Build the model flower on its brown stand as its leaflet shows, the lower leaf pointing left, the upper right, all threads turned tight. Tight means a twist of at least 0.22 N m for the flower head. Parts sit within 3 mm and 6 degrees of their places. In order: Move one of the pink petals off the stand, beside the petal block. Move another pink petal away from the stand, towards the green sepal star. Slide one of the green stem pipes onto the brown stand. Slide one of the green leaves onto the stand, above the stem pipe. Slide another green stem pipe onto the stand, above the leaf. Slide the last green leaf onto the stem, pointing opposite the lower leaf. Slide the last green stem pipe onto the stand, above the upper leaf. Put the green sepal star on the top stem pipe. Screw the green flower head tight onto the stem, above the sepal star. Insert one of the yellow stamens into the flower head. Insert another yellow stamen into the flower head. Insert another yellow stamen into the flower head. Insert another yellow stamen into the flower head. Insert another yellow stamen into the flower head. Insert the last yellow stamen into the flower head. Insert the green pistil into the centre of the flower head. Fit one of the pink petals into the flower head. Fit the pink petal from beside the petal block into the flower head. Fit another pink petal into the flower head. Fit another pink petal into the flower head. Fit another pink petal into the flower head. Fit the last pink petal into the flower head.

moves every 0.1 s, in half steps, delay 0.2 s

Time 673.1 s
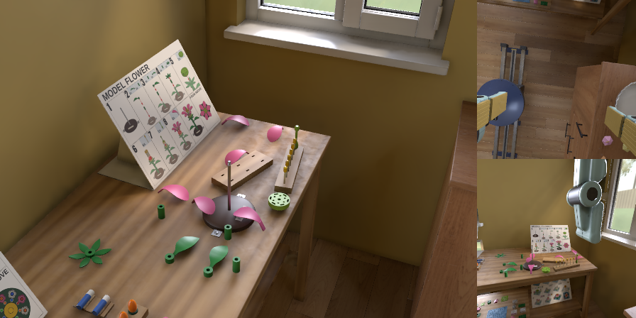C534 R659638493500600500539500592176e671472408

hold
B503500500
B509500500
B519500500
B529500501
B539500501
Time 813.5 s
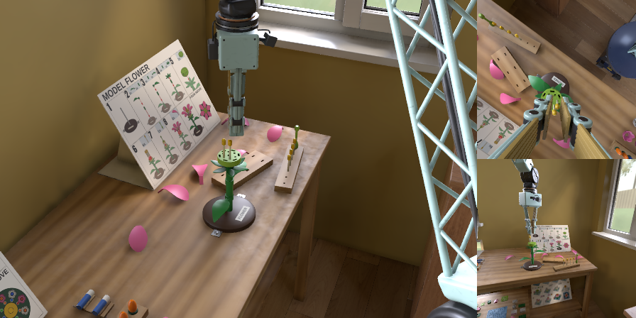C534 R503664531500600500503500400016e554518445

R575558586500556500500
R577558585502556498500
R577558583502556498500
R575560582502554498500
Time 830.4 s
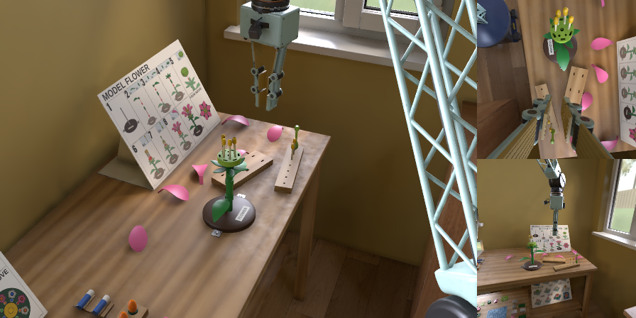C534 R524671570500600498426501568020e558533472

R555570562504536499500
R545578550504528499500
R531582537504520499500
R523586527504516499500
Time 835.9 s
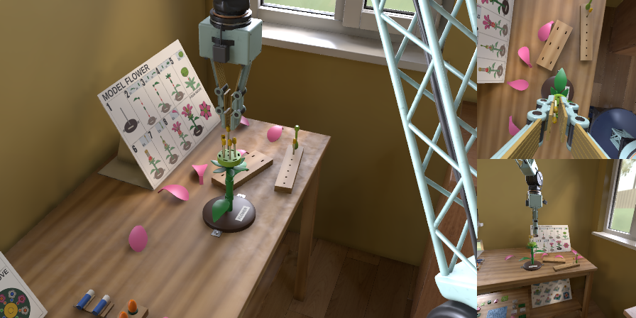C534 R498668538500600500592500461008e548523451

R500506498
R500510500
R500512500
R500514500
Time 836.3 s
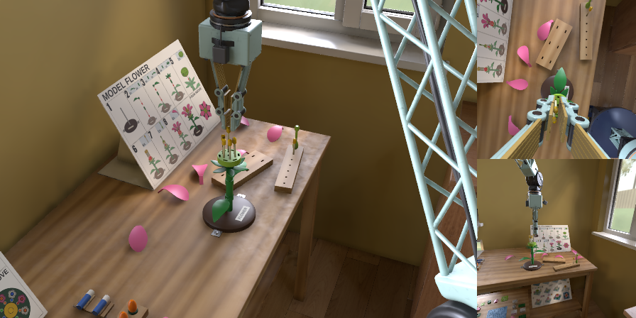C534 R498669538500600499592499461008e548523452

R500512500
R500512500
R500508500
hold
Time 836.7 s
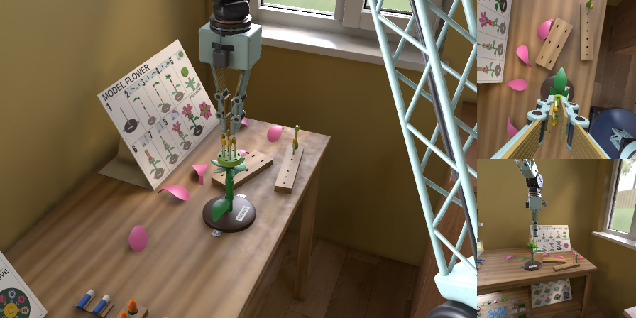C534 R498672538500600499592499461008e547524453

hold
R500500500500500500510
R500500500500500500507
hold
hold
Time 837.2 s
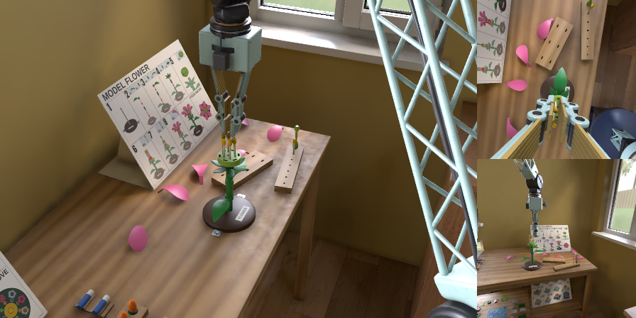C534 R498672538500600499592499461009e547524453

hold
hold
hold
hold
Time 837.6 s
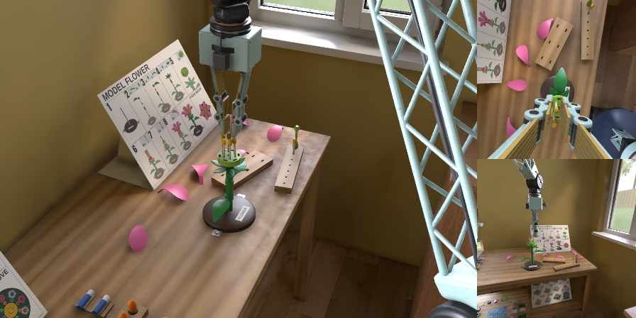C534 R498672538500600499592499461016e547524453

hold
hold
hold
R502474500500502500500
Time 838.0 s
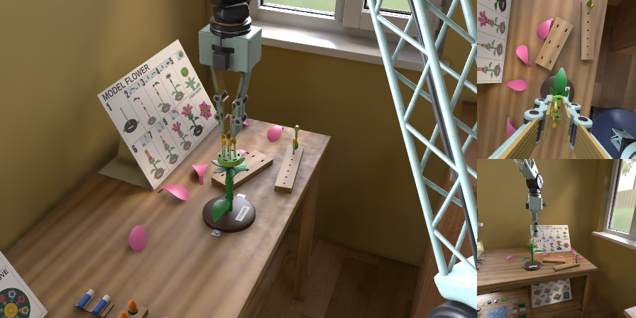C534 R498672538500600499592499461015e547524453

R507450507500508500500
R525446529500532500500
R546472554500556500504
R561516571500574500500
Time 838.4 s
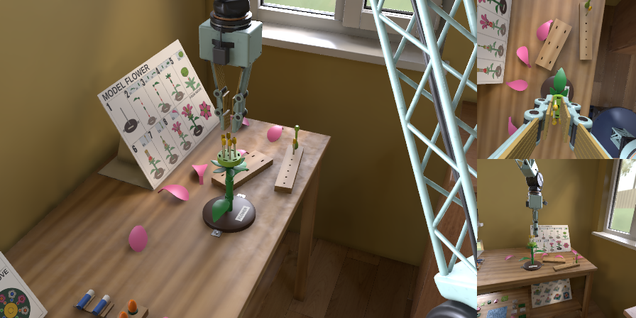C534 R499666539500600500590500457015e550522451

R566546576500582500500
R568568581500584498500
R570568579500582498500
R568566577502582498500
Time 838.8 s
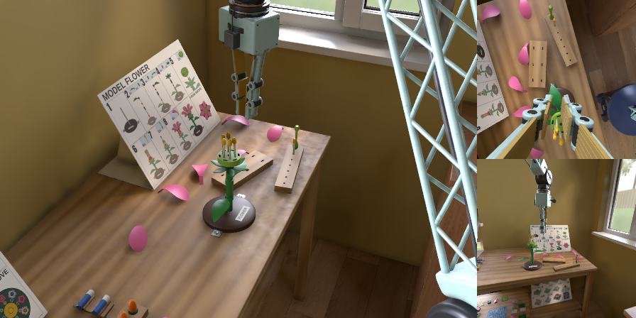C534 R511670553500600499556499417019e553528463

R570568579504582499500
R568568579505582497500
R570568579505584497500
R568568579504584499500
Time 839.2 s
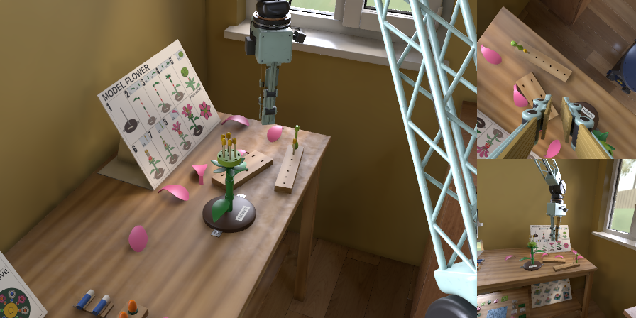C534 R525683569499600498500498400019e558538478

R568566577504582499500
R566566576505580497500
R561564571505574497500
R545564552506552499500
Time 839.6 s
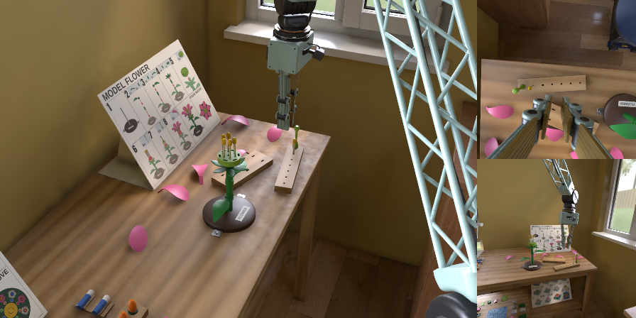C534 R538697585499600497444497417019e564550492

R525558527506528499500
R507536507
hold
hold
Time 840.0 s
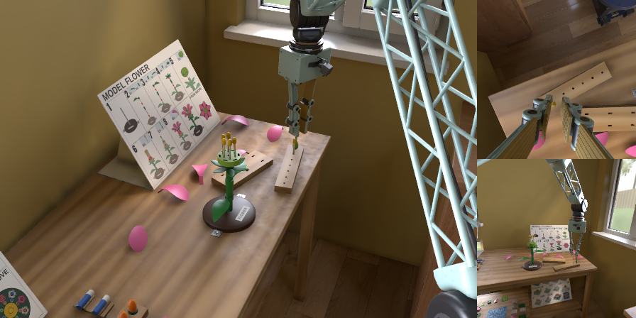C534 R546709594499600498420498440019e566557500

hold
R500520500
R500536500
R500536502
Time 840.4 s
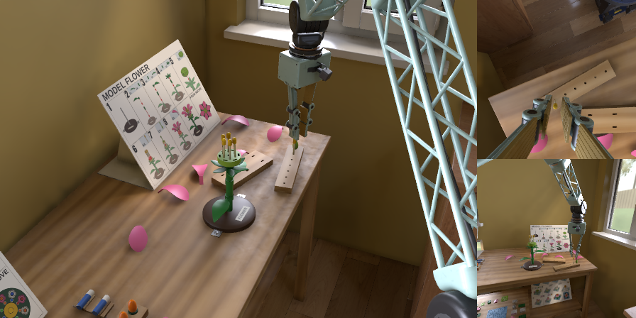C534 R546709594500600500420500439019e566557500

R500516500
hold
R500502500500500500480
hold
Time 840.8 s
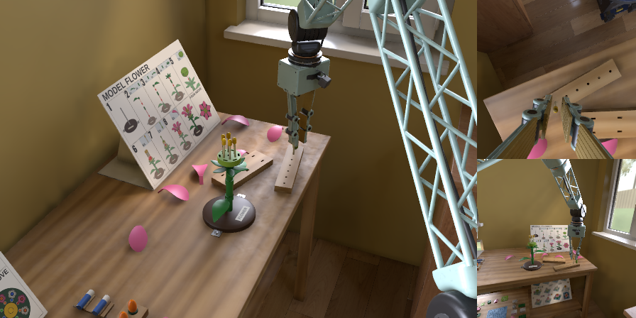C534 R546715594500600500421500439019e565559501

hold
hold
hold
hold
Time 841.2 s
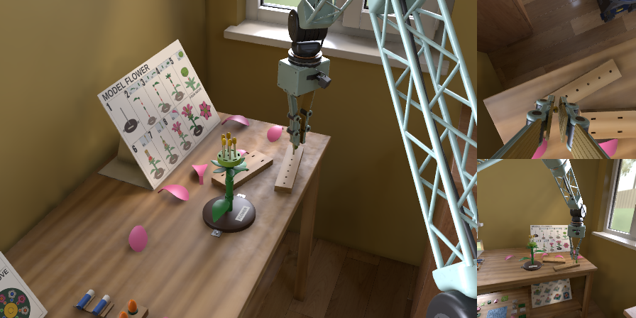C534 R546715594500600500421500439008e565560501

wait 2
R500484500
R500466500
R500444498
R499430496500498500500
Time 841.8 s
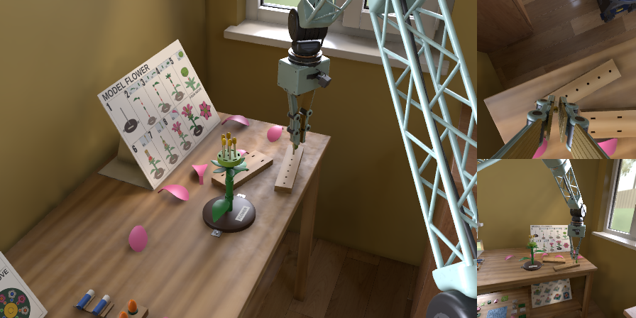C534 R546712594500600500421500439008e566558500

R484412477498482500500
R466404455498462500500
R447412428498440498500
R436426410498428498500
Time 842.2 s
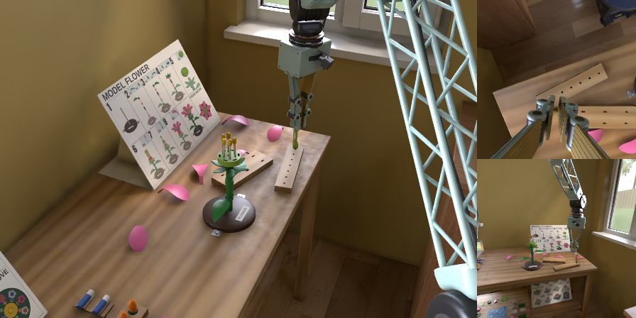C534 R543695589499600501429500430008e566548491

R430434402496422499500
R430434402494420499500
R430436402494418499500
R430438401494418499500
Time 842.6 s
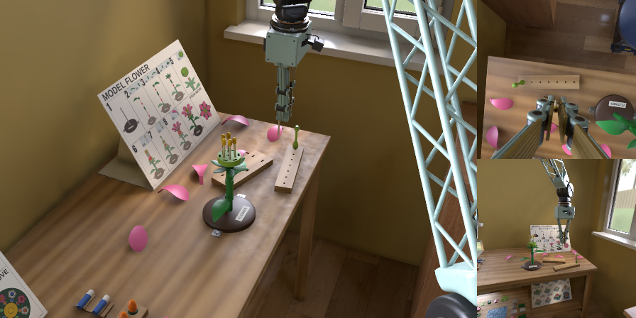C534 R530680571500600502475502403008e560534473

R430436401494420501500
R430438402494422501500
R429452406494428501500
R432472413494436501500
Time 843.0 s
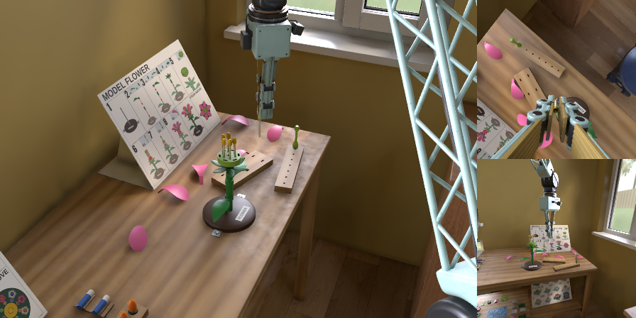C534 R515668550500600502531502405008e556523456

R441504435494458501500
R458528457494480501500
R477528481496494501500
R493514495
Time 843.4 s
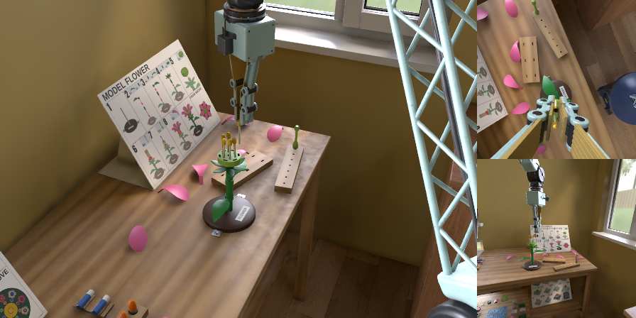C534 R503666536501600501560500420008e551520448

hold
hold
hold
R498502500
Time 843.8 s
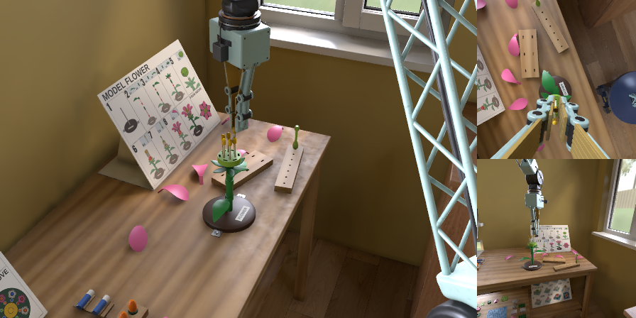C534 R503668536500600499560499420008e551520449

R498504500
R500508500
R500512500
R500512500
R500512500
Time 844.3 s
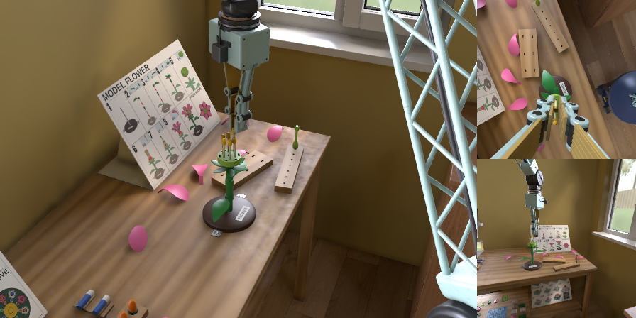C534 R502669536500600499560499420008e550521450

R500512500
R500512500
hold
R500502500
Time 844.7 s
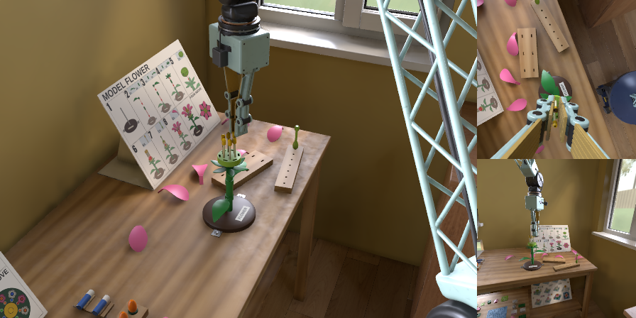C534 R502672536500600499560499420008e550522450

hold
hold
R500500500500500500510
R500500500500500500508
hold
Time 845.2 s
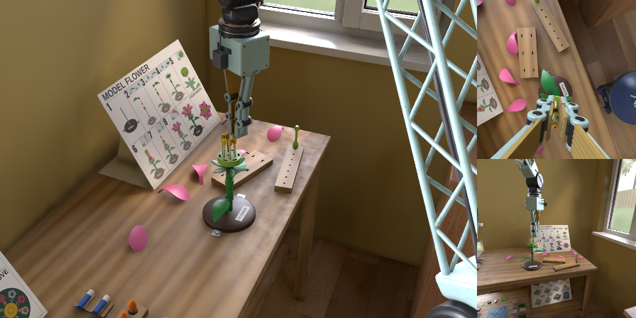C534 R502672535500600500560499420008e550522451

hold
hold
hold
hold
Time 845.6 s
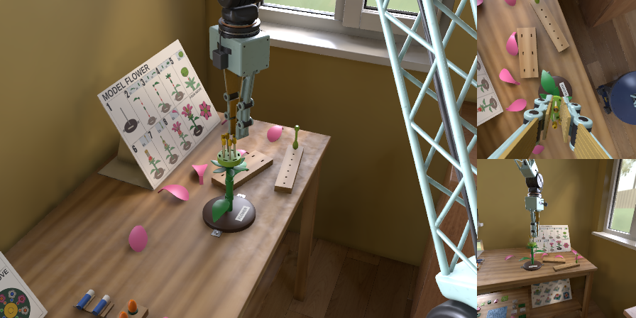C534 R502672535500600500560499420016e550522451

hold
R501476504
R508456512500498500500
R527462540500496500500
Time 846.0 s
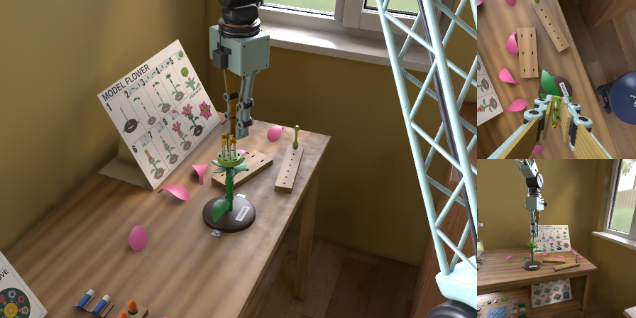C534 R502672535500600499560499420016e550522451

R547492570500492500510
R559524593498490500500
R563540596500490500500
R564550600502490500500
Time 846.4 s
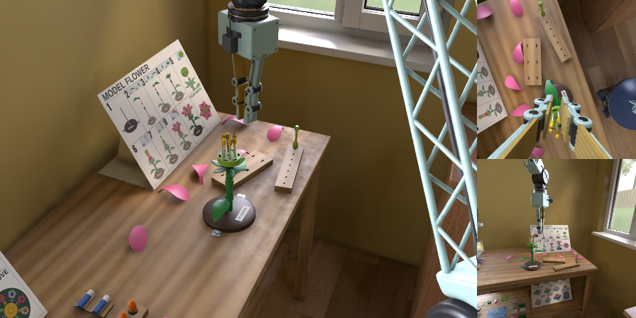C534 R510667548500600499564499423026e554524456

R566550599502488500500
R566548599502488498500
R564550598504490499500
R564550598504490499500
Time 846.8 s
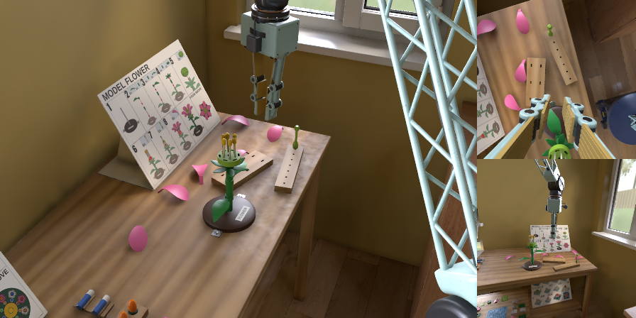C534 R523677568500600498570499429026e557534473

R566550599504490499500
R564552600504488499500
R563552596506488499500
R558556589506490499500
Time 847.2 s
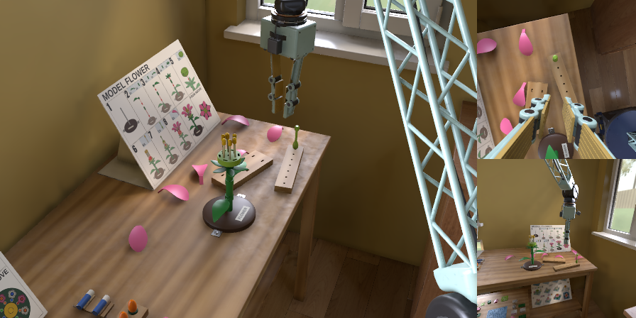C534 R536687588500600497575498434026e562547489

R549564573506492499500
R531564547
R514558521504498499500
R503536507
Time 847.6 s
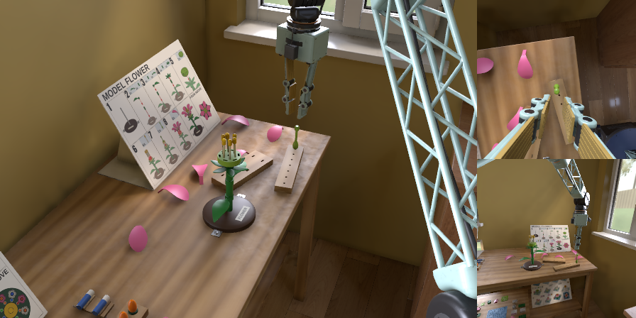C534 R546699603499600498579499438026e567560502

hold
hold
hold
R500522500
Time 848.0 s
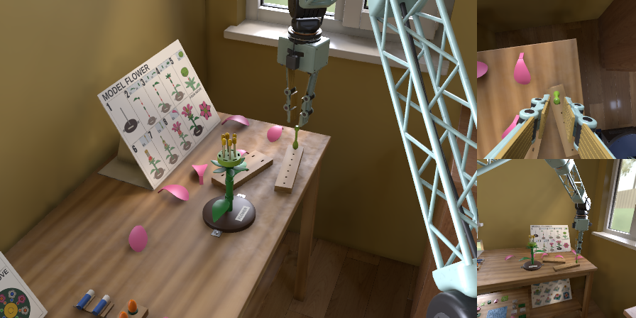C534 R546703604500600499579500439026e566562503

R500540498
R500540500
R500520500
hold
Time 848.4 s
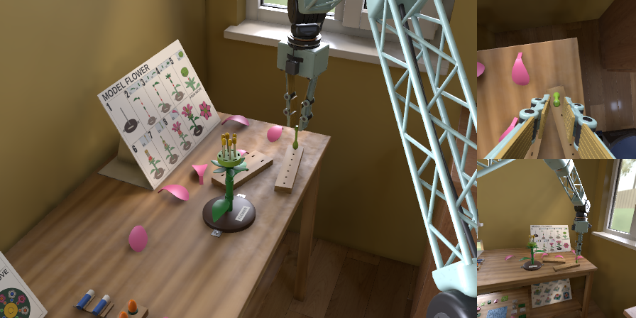C534 R546709604500600499579500439026e566564505

hold
hold
R500500500500500500474
hold
hold
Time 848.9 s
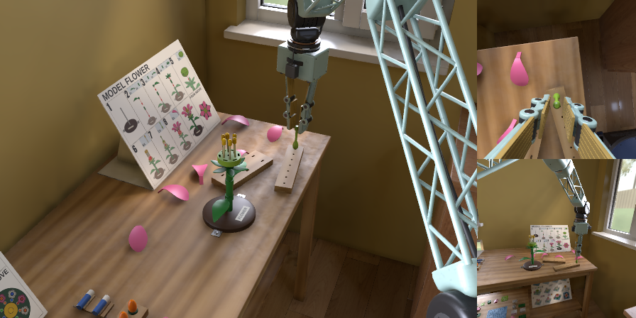C534 R546710604500600500579500439026e566564505

hold
hold
hold
hold
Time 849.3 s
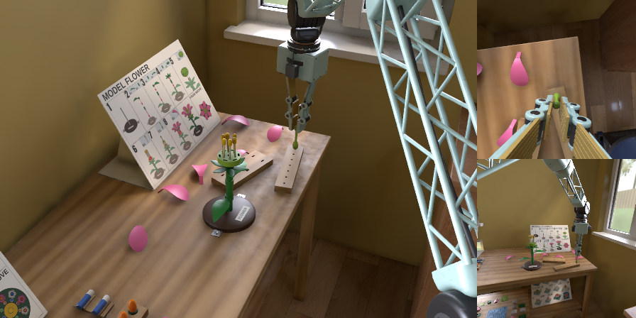C534 R546710604500600500579500439012e566564505

hold
R500486500
R500468500
R500446500
R498432500
R494408491
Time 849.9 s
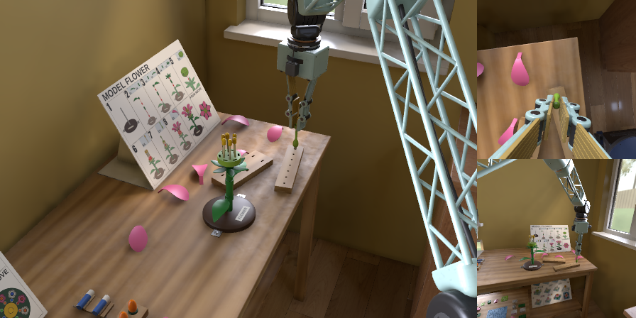C534 R546705604500600500579500439012e566561503

R484392477
R467398451498498500500
R449416427
R438432410498496500500
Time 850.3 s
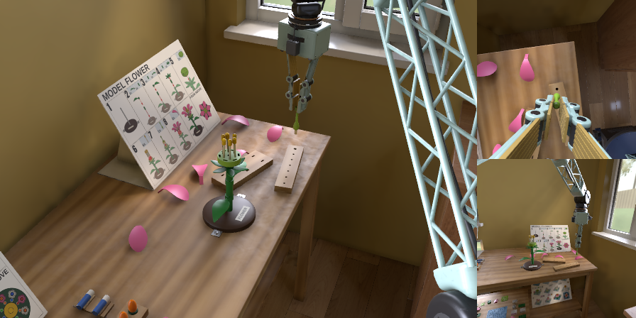C534 R544686601500600501579501439012e566550493

R435436404
R434438401496496501500
R432438403
R433438403494498501500
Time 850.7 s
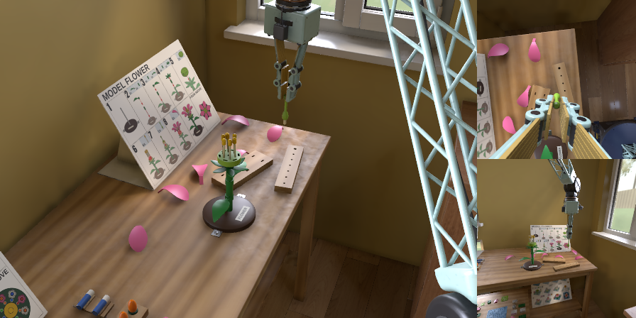C534 R532672583500600502580502440012e561535476

R433440403494496501500
R433440403
R433438403495496503500
R433438403
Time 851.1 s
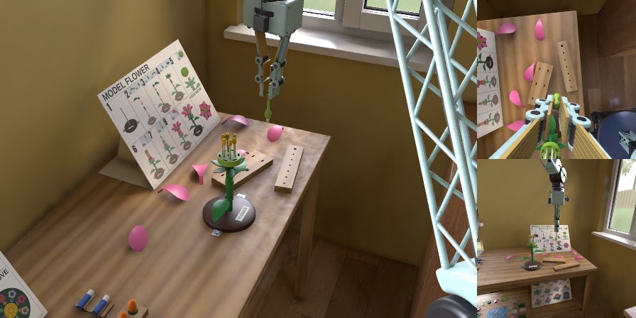C534 R519659563500600502582501442012e558525459

R435438404495496503500
R433444403
R437456408494496501500
R454502434
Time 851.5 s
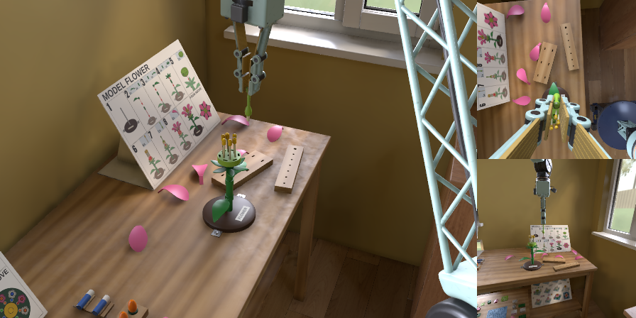C534 R505646543498600502583502444012e556516443

R474548464
R490578488
R497578495
R500568500
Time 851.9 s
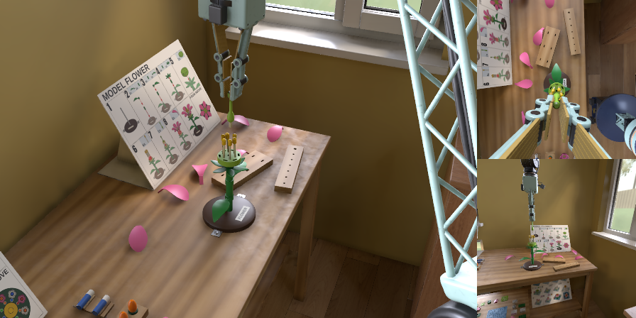C534 R497649531499600500584501445012e553516440

R500558500
R500534500
R500512500
hold
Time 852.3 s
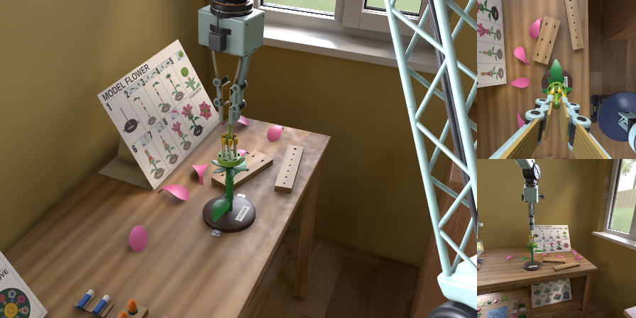C534 R497662531499600498584500445012e550519445

hold
hold
R500502500
R500504500
R500508500
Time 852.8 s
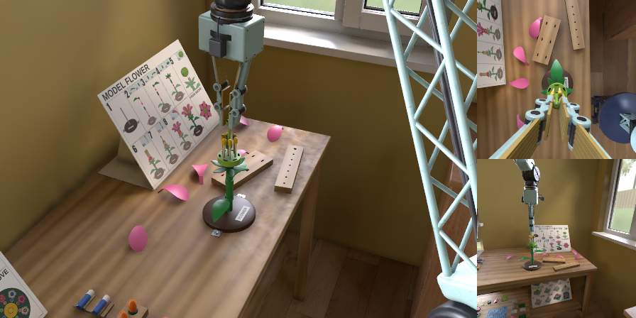C534 R497663531498600499584501445012e551518445

R500510500
R500512500
R500512500
R500512500
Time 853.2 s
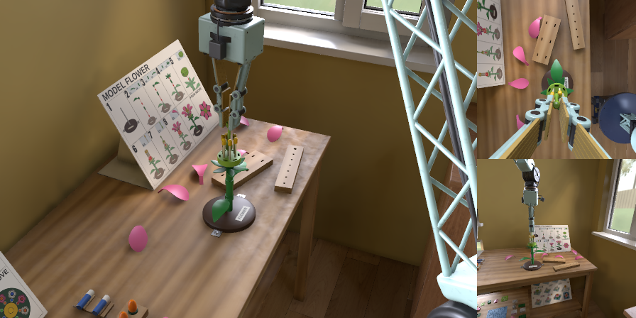C534 R497664531498600499584501445012e550519445

R500512500
hold
hold
hold
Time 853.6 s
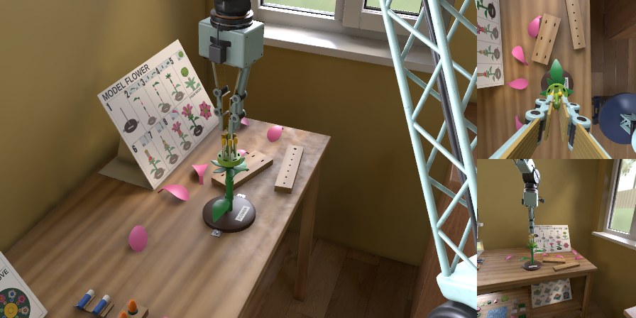C534 R497667531498600499584501445012e550519446

R500500500500500500511
hold
hold
hold
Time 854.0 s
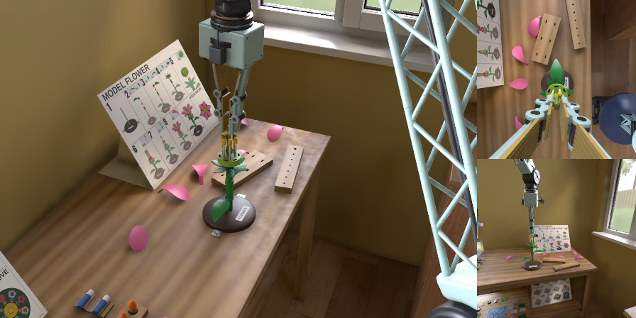C534 R497667531498600499584501445016e550519446

hold
hold
R502474502
R504450511502500500500
